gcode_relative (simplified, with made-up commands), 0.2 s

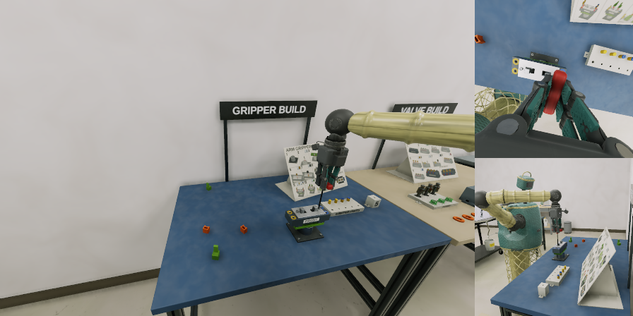R 656 -356 235, 0 0 -100, 11 -99 0, 19. Base. Camera 142 -3 560, 92 -3 -39, -3 -100 0

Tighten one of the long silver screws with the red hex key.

G91 G1 X-1.0 Y-1.3 Z-0.1 A0.1 B-0.1 C-16.9 S0.0
